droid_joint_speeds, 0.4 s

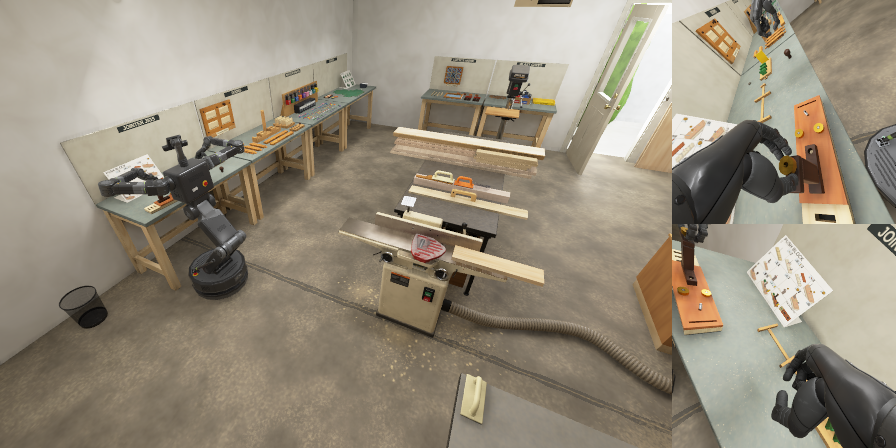R joints 70 105 -61 116 109 -59 -18, 340 -433 1066, 0 1 -100, 88 48 0, 6, tips 18 32 106, 18 62 108, 6 43 74, -10 40 66, -22 39 59. L joints 103 46 -100 121 97 -47 -1, 370 54 1020, 0 1 -100, -26 97 1, 28, tips 16 -25 124, 24 -67 125, 6 -68 125, -10 -41 58, -22 -40 53. Torso joints 320. Base. Camera -1992 1374 2289, 37 -72 -59, -89 -45 -1

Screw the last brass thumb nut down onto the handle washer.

[-0.01, 0.00, -0.01, 0.00, -0.01, 0.02, -0.01, 0.94, 0.000, 0.000, 0.000, 0.000, 0.000, 0.000, 0.000, 0.000, 0.000, 0.000, 0.000, 0.000, 0.000, 0.000, 0.000, 0.19, -0.15, -0.17, 0.39, -1.19, -0.42, 2.35, 0.71, 0.000, 0.000, 0.000, 0.000, -0.003, -0.001, 0.000, -0.002, 0.000, 0.000, 0.001, 0.006, -0.001, 0.000, 0.003, 0.005, 0.000, 0.000, 0.000]
